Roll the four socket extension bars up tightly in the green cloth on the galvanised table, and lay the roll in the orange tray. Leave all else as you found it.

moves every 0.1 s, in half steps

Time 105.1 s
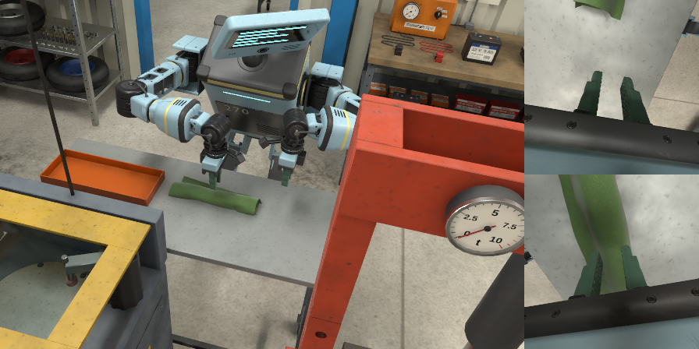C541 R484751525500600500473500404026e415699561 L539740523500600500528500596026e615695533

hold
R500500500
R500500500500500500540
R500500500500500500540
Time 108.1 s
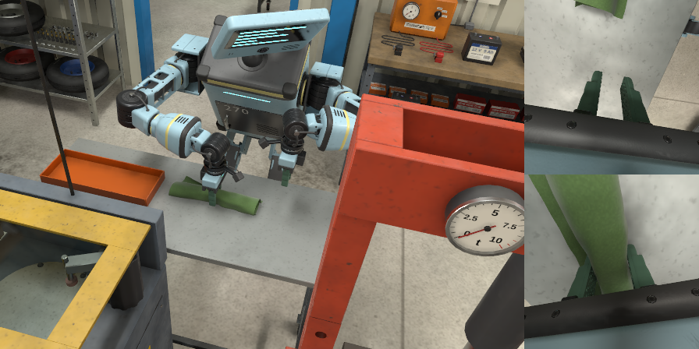C541 R484768525500600500473500404034e415708561 L539740523500600500528500596026e615695533

R499500498501500502490
R497502499501500502490
R500500500500500500490
R501500502500500500490
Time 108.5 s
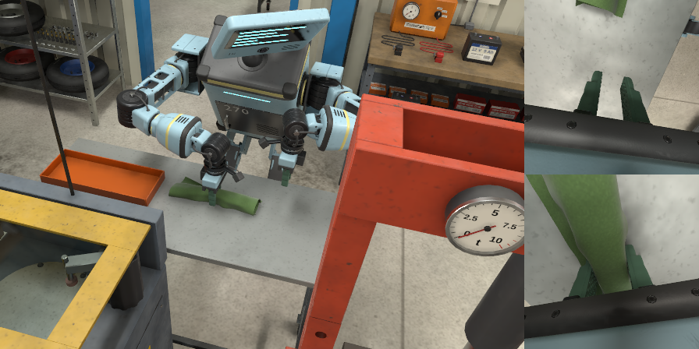C541 R483768524500600500473500404034e415708561 L539740523500600500528500596026e615695533

R501502502500500500490
R500502500500500500490
hold
R500502500502500499500
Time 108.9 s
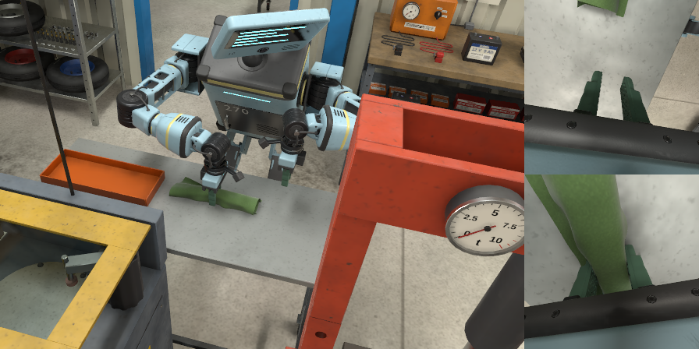C541 R483768524499600499473499404034e415708561 L539740523500600500528500596026e615695533

hold
hold
hold
hold
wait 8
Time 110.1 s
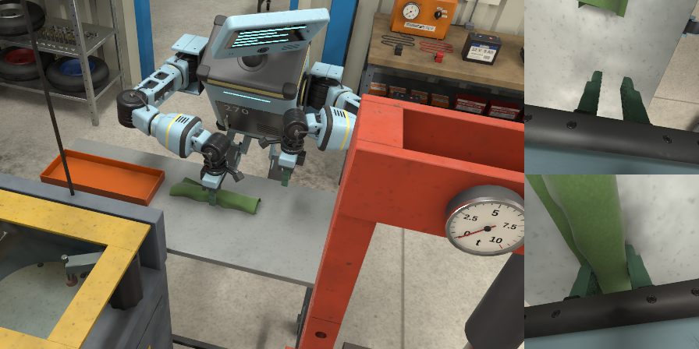C541 R483768524500600500473500404034e415708561 L539740523500600500528500596026e615695533

hold
hold
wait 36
R499494498475500506500
R498484494448500515500
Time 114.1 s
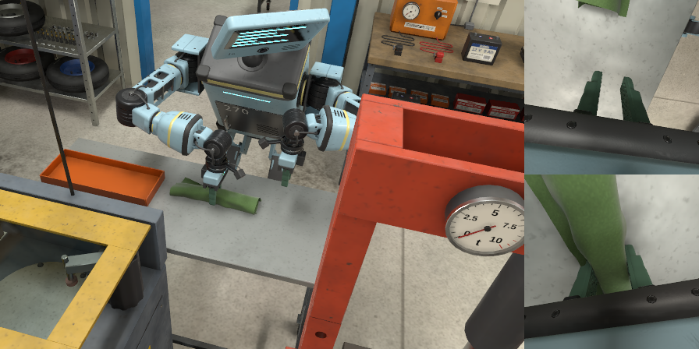C541 R483767524496599486473485405034e415707561 L539740523500600500528500596026e615695533

R497474490436500517500
R496470489436500517500
R496462489437500519500e517464494
R496452493439500518500e525466492
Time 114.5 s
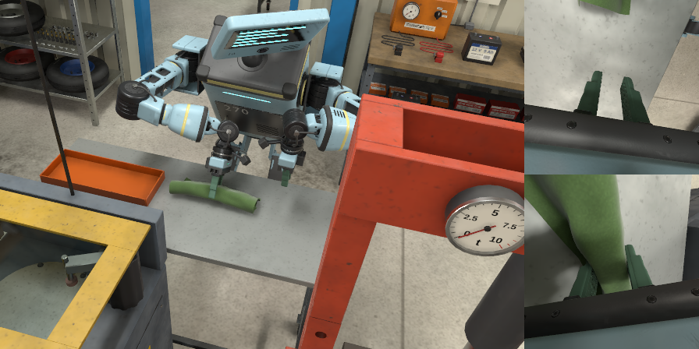C541 R482761522483579441479439424034e416700561 L539740523500600500528500596026e615695533

R494440496448500515500e524466496
R488434495458500512500e513464500
R477420495469500508500e497454511
R463416497481500506500e470450524
